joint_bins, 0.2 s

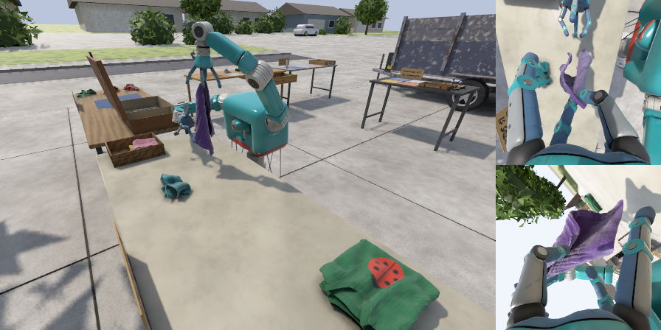R joints 70 54 -57 112 -25 21 18, 440 12 208, 0 100 1, -100 0 0, 37, tips 0 -26 123, 92 0 112, 0 25 123, -97 0 108. L joints 144 50 -85 62 -44 114 -75, 411 137 442, 3 -14 -99, -64 -76 9, 0, tips 0 6 124, 76 0 122, 0 -6 127, -75 0 122. Torso joints 299. Base. Camera 892 1174 640, -50 -72 -49, -82 58 -1

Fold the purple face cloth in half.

134 126 125 128 128 124 131 76 128 128 128 128 128 128 128 128 128 128 128 128 126 129 133 130 125 128 112 0 128 128 128 128 128 128 128 128 128 128 128 128 128 128 128 128
